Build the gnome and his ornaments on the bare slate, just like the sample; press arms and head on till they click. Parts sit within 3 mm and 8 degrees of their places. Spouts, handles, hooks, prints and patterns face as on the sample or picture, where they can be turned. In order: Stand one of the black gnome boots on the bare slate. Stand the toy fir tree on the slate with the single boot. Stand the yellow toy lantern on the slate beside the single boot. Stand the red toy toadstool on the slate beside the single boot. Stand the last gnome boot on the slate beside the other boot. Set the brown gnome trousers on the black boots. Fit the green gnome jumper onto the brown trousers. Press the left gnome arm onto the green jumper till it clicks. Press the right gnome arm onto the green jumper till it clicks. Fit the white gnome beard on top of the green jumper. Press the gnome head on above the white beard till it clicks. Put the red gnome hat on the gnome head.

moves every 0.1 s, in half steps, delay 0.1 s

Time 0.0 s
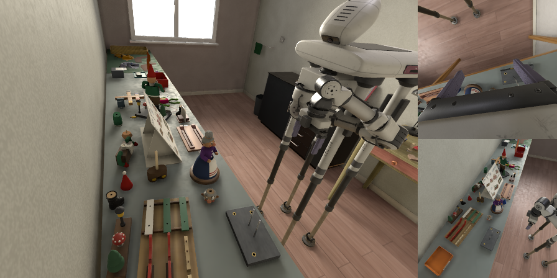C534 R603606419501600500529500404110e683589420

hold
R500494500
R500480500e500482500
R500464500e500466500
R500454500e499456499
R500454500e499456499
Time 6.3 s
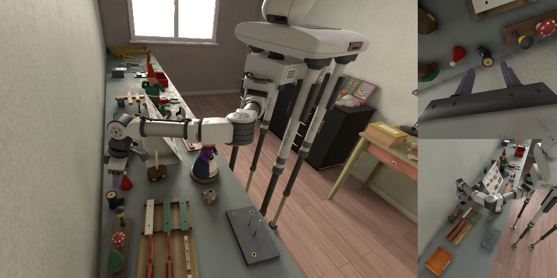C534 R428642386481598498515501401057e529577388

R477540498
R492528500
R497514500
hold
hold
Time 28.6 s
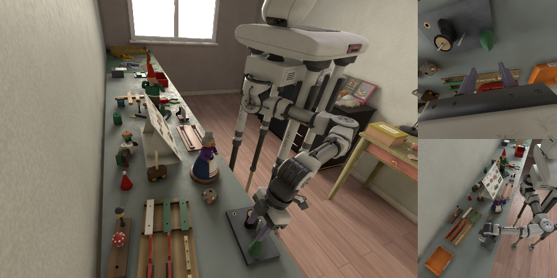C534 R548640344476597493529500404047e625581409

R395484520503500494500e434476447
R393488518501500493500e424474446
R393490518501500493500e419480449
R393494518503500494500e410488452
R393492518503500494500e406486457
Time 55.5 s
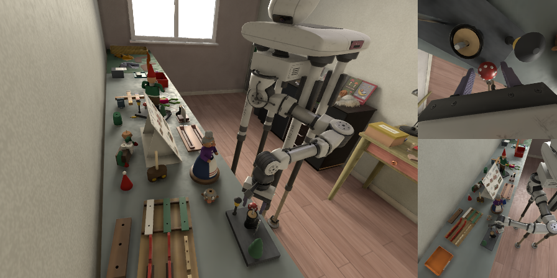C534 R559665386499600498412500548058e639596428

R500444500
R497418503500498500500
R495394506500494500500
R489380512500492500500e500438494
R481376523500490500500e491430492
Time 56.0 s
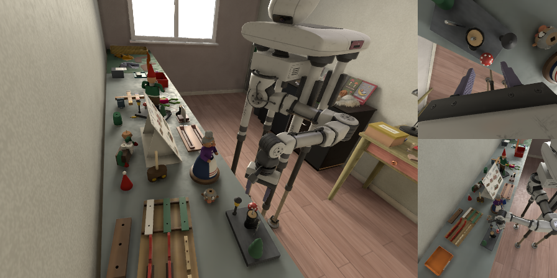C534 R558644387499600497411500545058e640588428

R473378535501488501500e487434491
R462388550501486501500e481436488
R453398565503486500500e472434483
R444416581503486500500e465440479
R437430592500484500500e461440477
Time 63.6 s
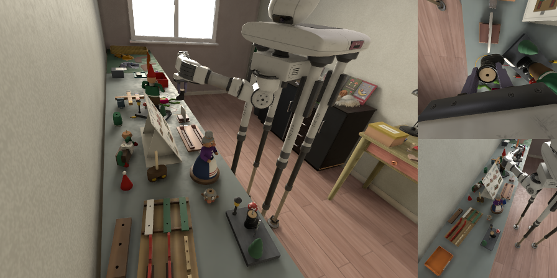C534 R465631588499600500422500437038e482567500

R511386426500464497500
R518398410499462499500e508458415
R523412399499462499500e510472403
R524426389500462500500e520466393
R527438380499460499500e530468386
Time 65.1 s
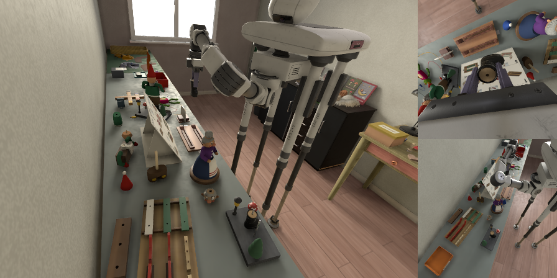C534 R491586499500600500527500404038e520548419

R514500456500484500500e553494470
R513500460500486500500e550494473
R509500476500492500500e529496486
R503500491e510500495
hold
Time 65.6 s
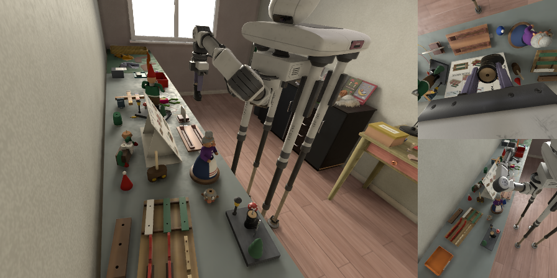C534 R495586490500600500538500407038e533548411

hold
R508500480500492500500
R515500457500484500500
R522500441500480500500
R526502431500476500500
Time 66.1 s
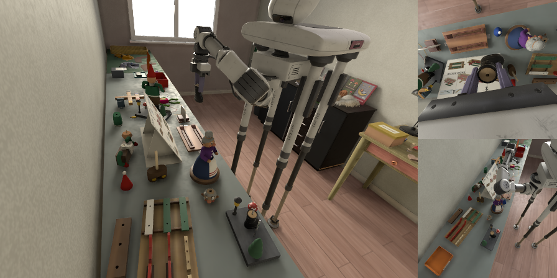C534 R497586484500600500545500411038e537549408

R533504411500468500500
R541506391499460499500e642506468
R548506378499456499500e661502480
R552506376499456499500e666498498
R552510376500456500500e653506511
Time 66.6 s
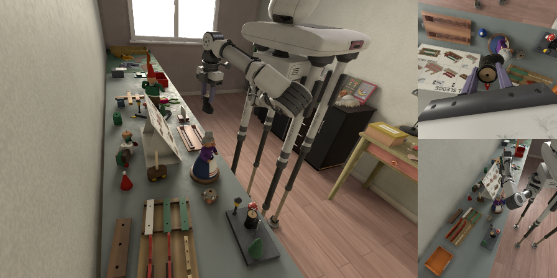C534 R506587460500600500570500428038e569553400

R552512376500456500500e645498528
R552514376499458499500e626506532
R555516376499460499500e609500541
R555520376499460499500e595496545
R556520378497460500500e576506538
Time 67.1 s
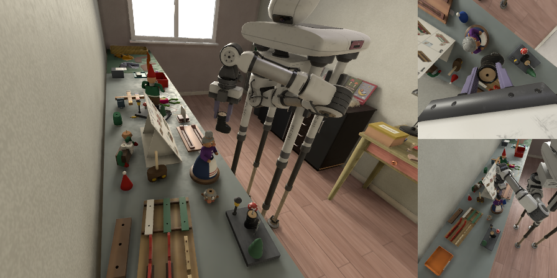C534 R522591423501600501594500465038e606555407

R556522380497460500500e559520527
R556526380499462499500e545524520
R558532382499464499500e538512521
R558534385500466500500e531492526
R559538386500468500500e522498518
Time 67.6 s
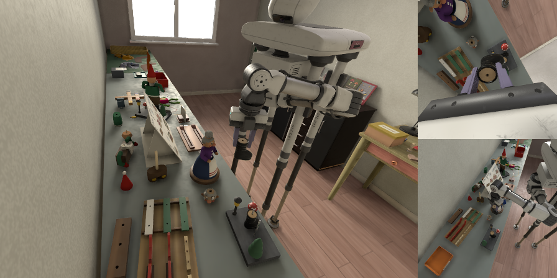C534 R538598391501600500600499500038e622558415

R559546389499470499500e514518505
R558558393499472499500e508528497
R553568402499474499500
R544576421497482500500
R533582441497490500500
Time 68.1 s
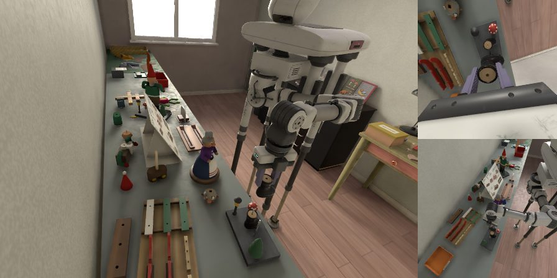C534 R555613364501600501597499526038e626563417

R521574462499496499500e501536493
R509560481e500524494
R501544493e498516496
R500530497
R499516499
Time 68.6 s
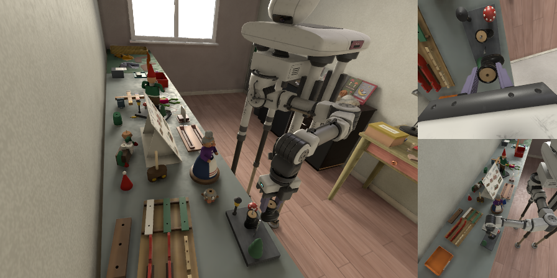C534 R559629357501600500596499529038e627572416

R499506499
R500502500
hold
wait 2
R495502506501498501500
R492506512
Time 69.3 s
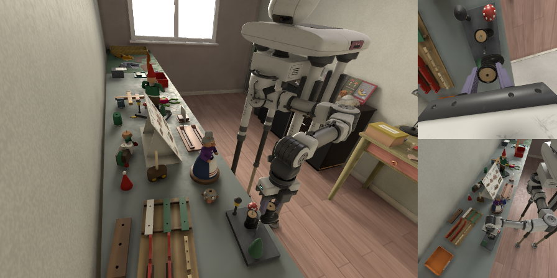C534 R559630356501600500596499529038e627573415

R489514515
R491520513
R493520507
R497518503
R499514501
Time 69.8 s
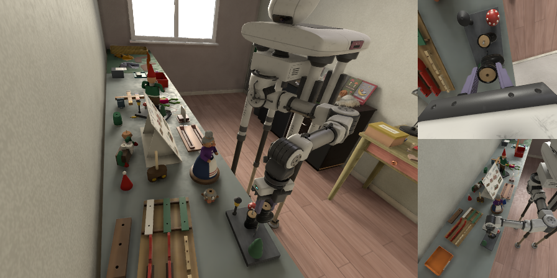C534 R557634359500600501595500530038e627575415

R500510500
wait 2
R500500500
hold
R500502500
R500510500
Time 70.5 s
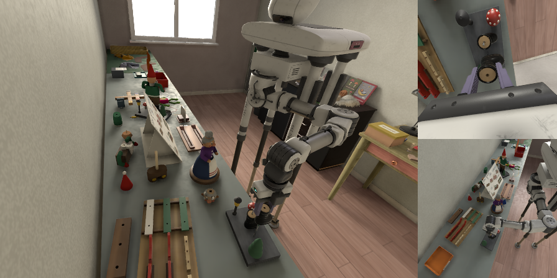C534 R557636359500600501595500530038e627577415

R500520500
R500538500
R500554500e500522497
R500564500e499526499
R500564500e498528496
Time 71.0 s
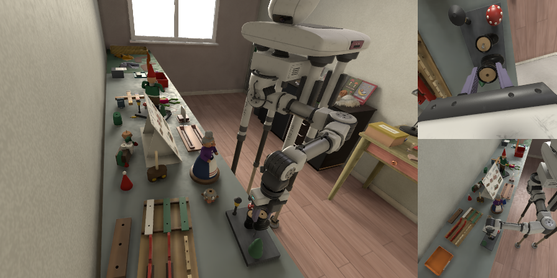C534 R557646359500600501595500530038e627581415

R500556500
R500544500
R501536501
R500520500500500500519
R500510500
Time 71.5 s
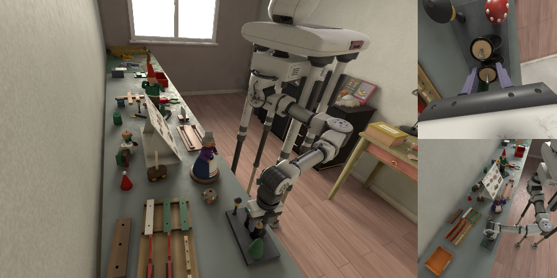C534 R557659359500600501595500530038e627588415

hold
hold
hold
hold
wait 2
R500488500
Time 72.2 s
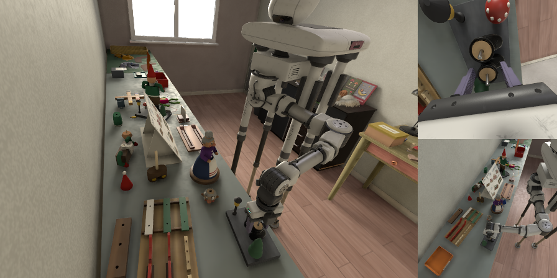C534 R557660359500600501595500530057e627588415

R500472500
R501448501e503470503
R499430501e501458501
R492426506500506500500
R478432515500514500500
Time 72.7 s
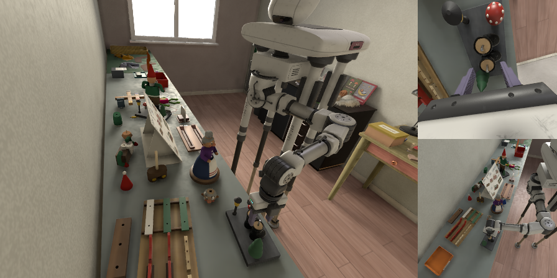C534 R557648360500600501596500529057e627582415

R452440532500532500500
R427450549500550500495e472474480
R414462557500562500500e464478474
R412472560500568500489e456486471
R416480558500570500500e454494471
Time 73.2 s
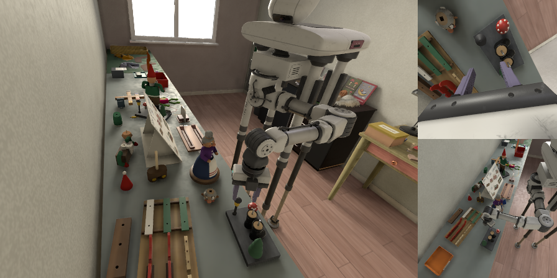C534 R542634369500600500600500494056e622575411

R420482554500570500493e448496471
R423484554500570500500e447496472
R424486552500570500495e445494474
R427488549500568500500
R428488548500568500495
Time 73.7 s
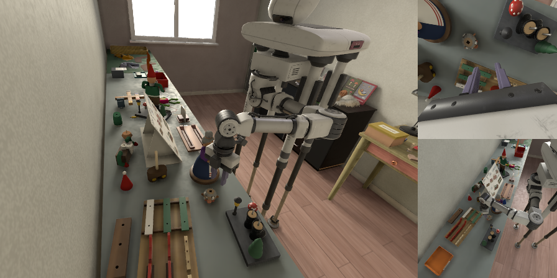C534 R519629385501600500570499429034e608573404

R430490549501570501500
R430490549501570501500e434500480
R427490549500568500500e430496481
R427492549500568500500e427498484
R427494552500570500500e425500487
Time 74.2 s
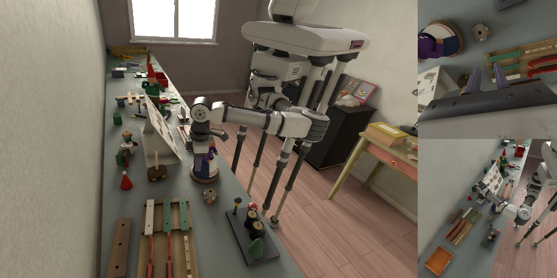C534 R499626399501600500512500401029e590574397

R426492551500570500500e422502490
R423492554500570500500e413504493
R420496557500568500500e411502499
R415498560501568501500e403502505
R410500561501568501500e401504509
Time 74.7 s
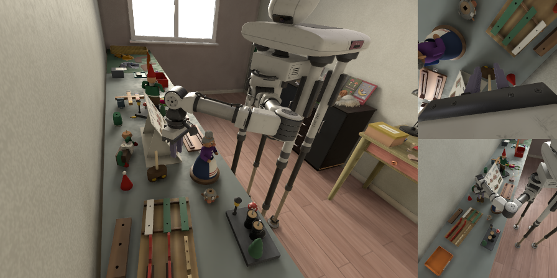C534 R478625413501600500449500414029e567574395

R413506561500560500500e404508515
R420514557500550500500e412508519
R437524545499532501500
R456530530500516503500
R478528515
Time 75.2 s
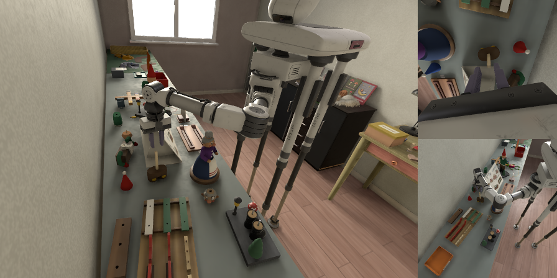C534 R457628427501600500416501445029e543576399

R492520506
R499510501
R500504500500500500500
hold
hold
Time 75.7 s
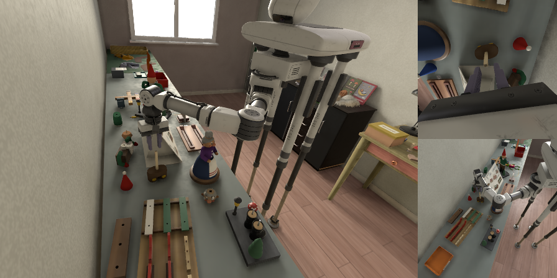C534 R455632428500600500416500446029e540579400

hold
R500510500
R501524501
R504542501
R504554501e504518498
R503556500
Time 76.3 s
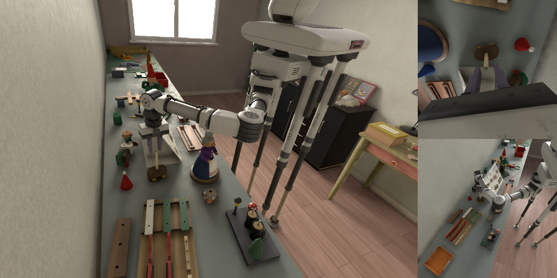C534 R455637429500600500416500446029e540582399

R503550500
R501536501500502500500
R500524500
R500512500
hold
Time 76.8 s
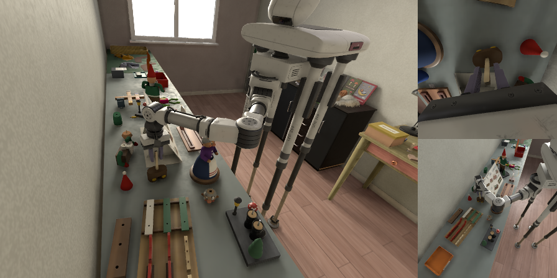C534 R456648429501600500415501447029e540587399

hold
R500500500500500500478
hold
hold
hold
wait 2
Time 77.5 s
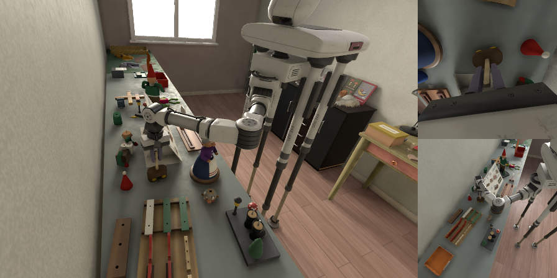C534 R456649429500600500415501447012e541587399

hold
hold
R500490500
R501472499500498500500
R508444494500492500500
R521422486500484500500
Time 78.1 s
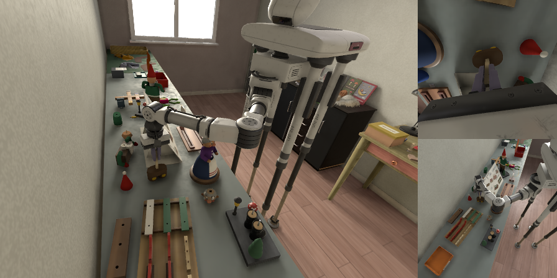C534 R456647429500600500416501446009e541586399

R546412469500476500500e550452487
R567412451500468500500e576450483
R585424437500462500500e594460484
R596440431500460500500e607472487
R602454428500458500500e612478494
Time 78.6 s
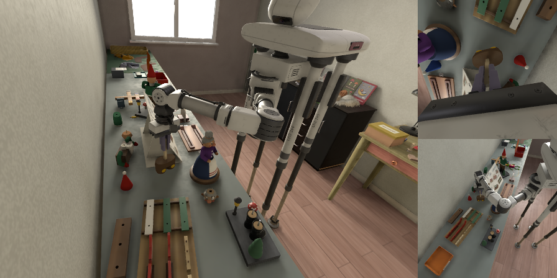C534 R470625419500600500431500427009e557575396

R603460427500454500500e613482501
R606466424500454500500e614482510
R609470424500454497500e608486516
R608472425501452499500e604488523
R606476424500454500500e597492527
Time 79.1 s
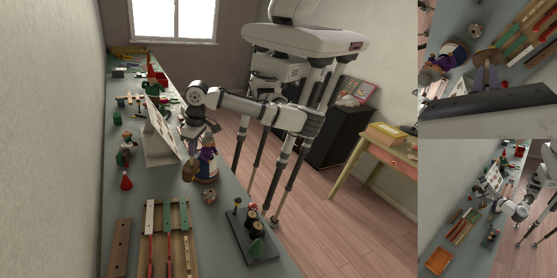C534 R499614399500600500467500405009e588570397

R607480422499456499500e590492532
R609482424499458499500e588466543
R609484424500460500500e580462547
R608488425500462500500e568482541
R599498431500468500500e551500531
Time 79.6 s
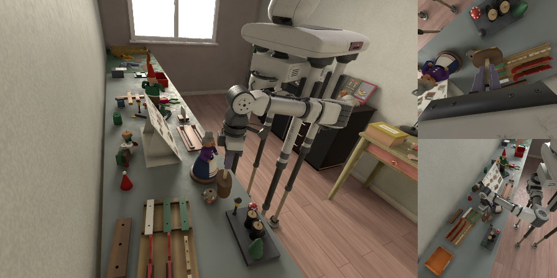C534 R528609379500600500508500400009e613564408

R587508439500476497500e541508524
R566518452500486497500e529514516
R548528466500492500500e522514512
R525528482e513512507
R510520493e509514503
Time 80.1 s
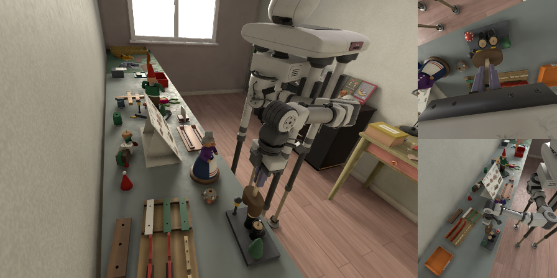C534 R548611365500600500528500404009e623567414

R501512499
hold
R500500500499500499500
R500500500
hold
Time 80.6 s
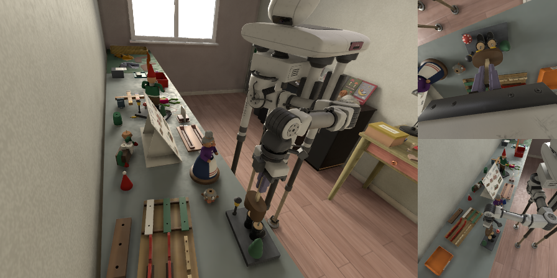C534 R551615363500600500528499404009e624568414

hold
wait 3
R500496500
R500494500
hold
hold
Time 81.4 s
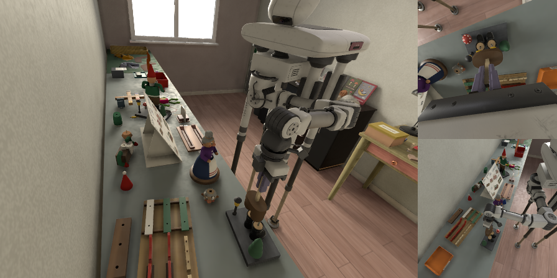C534 R551614363501600499528499404009e624568414

hold
R507504501
R516508504
R521514506
R523522508503502500500
R516524504
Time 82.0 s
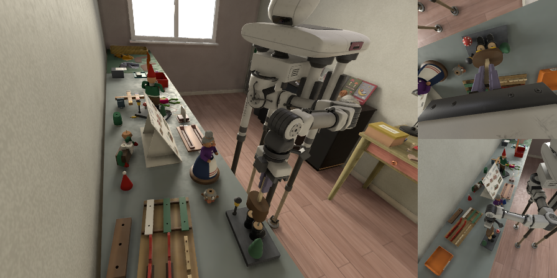C534 R554616364501600499529499404009e626569416

R506520500
R500516500
R500512500
R500506500
hold
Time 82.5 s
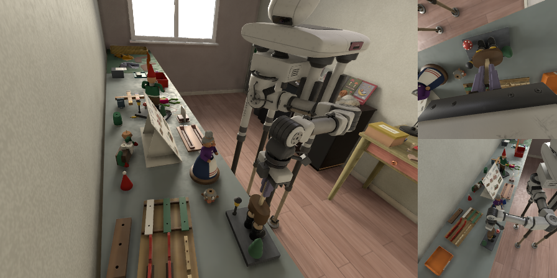C534 R556621365501600501528500404009e628573417

hold
R500506500e504498504
R500512500e503500503
R500520500e501504501
R500524500e504512501
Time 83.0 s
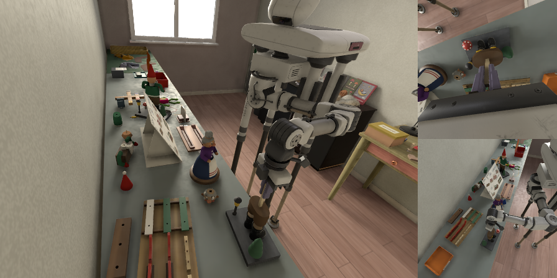C534 R556623365501600501528500404009e628573417

R500518500
R500512500500500500519
hold
hold
hold
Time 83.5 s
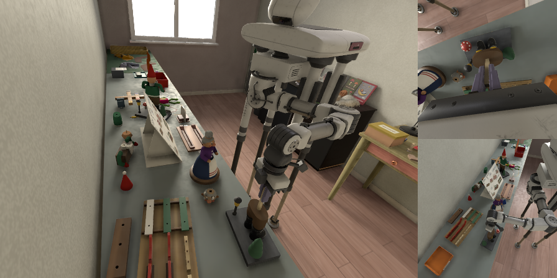C534 R556627365501600501528500404016e628575417

hold
R500500500
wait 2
R500488500
R500472500
R500448500
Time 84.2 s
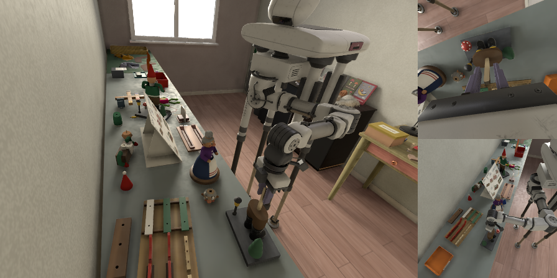C534 R556625365501600500528500404028e628574417

R499432501e494462503
R489430503
R473438508500496500500
R444452516500492500500
R416464526500486500500e451468474
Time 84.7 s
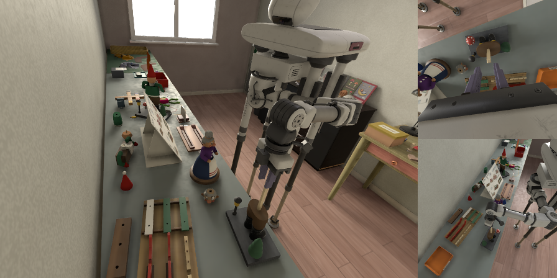C534 R552608366501600500530500405028e625566416

R404474533500482500500e442468471
R401480539500480500503e439474471
R401484542500478500500e435476473
R401488542501478501508e431476474
R401492545500476503500e431478477
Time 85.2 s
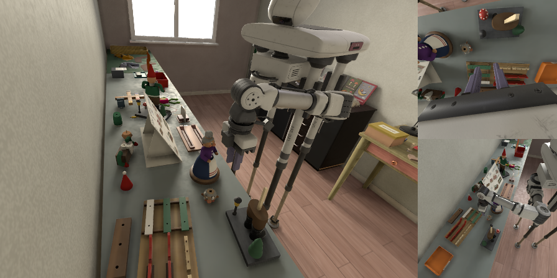C534 R525602375501600500546500411030e610558408

R404492548499476501505e427474482
R404492550500474500500e424478484
R404494550501472501507e420480486
R404496550501472501500e419482490
R407498553500472500506e417494489
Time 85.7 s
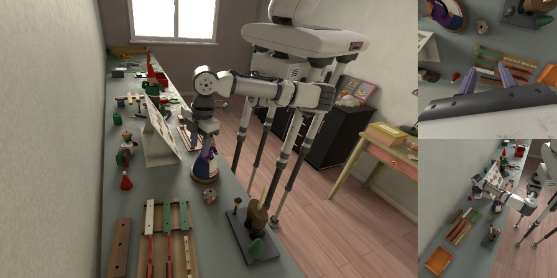C534 R502600387501600500565500424048e589552403

R410498553500472500500
R417500548499474501503
R435500541499480501500e438508497
R453500530501484501500e452522493
R463500523501488501500e463516496
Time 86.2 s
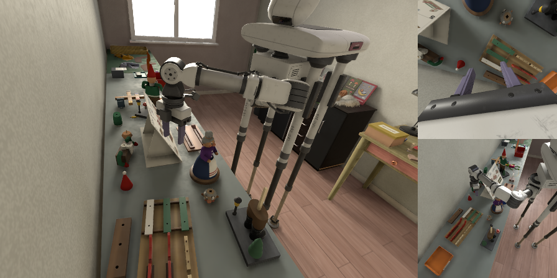C534 R478600401501600500582499443057e568551401

R470502518500490500500
R482500511
R494500503
hold
hold
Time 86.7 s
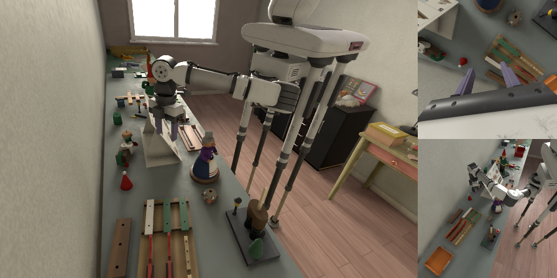C534 R472600404501600500585499448057e561553401

hold
B499498500
B498493500
B496488500
B495484500
B494480500
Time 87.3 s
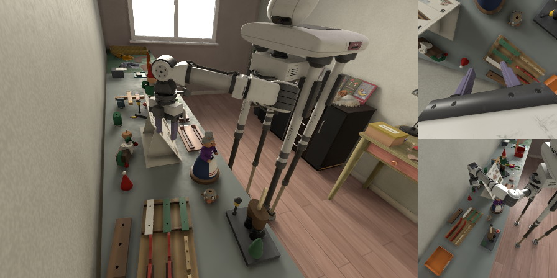C534 R471600406501600500585500448057e560553403

B492475500
B491471500
B490468500
B489465500
B488463501
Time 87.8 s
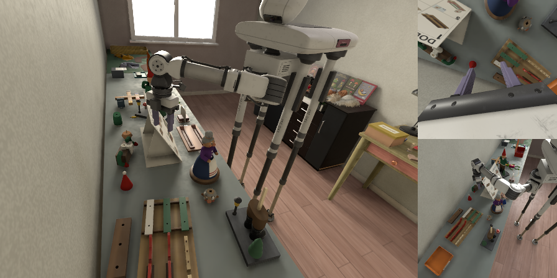C534 R467600418501600500585499448057e555553417

B487461501
B487459500
B486457500
B486457500
B486457500
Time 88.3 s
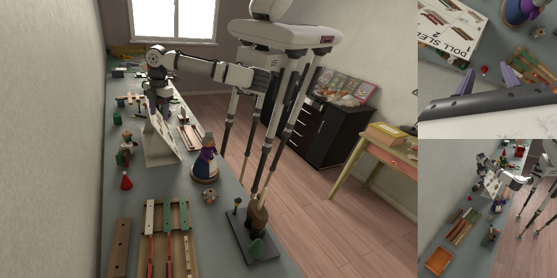C534 R459600439501600500585499448057e547553438

B487458500
B487458500
B487460500
B488462500
B489465500
